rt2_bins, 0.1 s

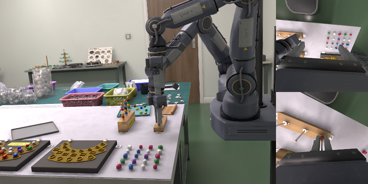R 402 167 900, 0 0 -100, -48 88 0, 12. L 363 331 1079, 0 0 -100, 0 100 0, 110. Base. Camera 208 1390 1297, 22 -95 -21, -98 -20 -8

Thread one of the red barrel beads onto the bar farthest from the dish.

0 128 128 128 128 128 128 255 128 128 128 128 128 128 0 128 128 128
